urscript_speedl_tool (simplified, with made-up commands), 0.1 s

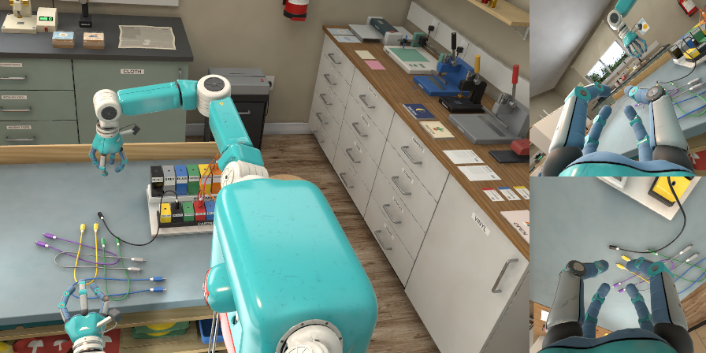R -351 911 1300, -5 99 9, -9 9 -99, 39, tips 0 -26 123, 26 0 123, 0 26 123, -25 0 123. L -301 940 846, -31 -26 91, 95 0 32, 30, tips 0 22 123, 22 0 123, 0 -22 123, -22 0 123. Base. Camera 1123, 7 56 82, 99 -12 0

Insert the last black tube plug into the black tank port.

right: speedl(in_tool([-0.031, -0.009, 0.003, -0.07, 0.02, -1.28]), a=5)
right: rq_move(176)
right: set_thumb([0.000, 0.000, 0.000])
right: set_index([0.000, 0.000, 0.000])
right: set_middle([0.000, 0.000, 0.000])
right: set_ring([0.000, 0.000, 0.000])
left: speedl(in_tool([0.000, 0.000, 0.000, 0.00, 0.00, 0.00]), a=5)
left: rq_move(193)
left: set_thumb([0.000, 0.000, 0.000])
left: set_index([0.000, 0.000, 0.000])
left: set_middle([0.000, 0.000, 0.000])
left: set_ring([0.000, 0.000, 0.000])
set_base([0.000, 0.000, 0.00])
